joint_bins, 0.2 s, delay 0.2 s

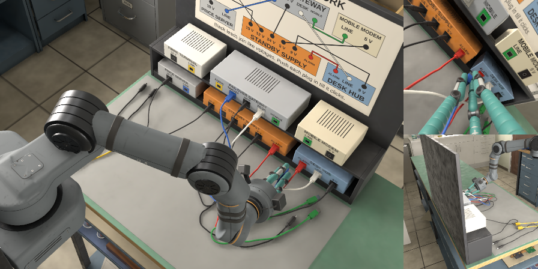R joints 4 61 94 80 86 80 -106, 641 -301 53, 94 7 -34, 34 3 94, 16. Torso joints 909. Base. Camera -140 -593 1257, 48 36 -80, 64 -77 4

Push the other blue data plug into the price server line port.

128 128 128 129 128 128 128 1 128 128 128 128
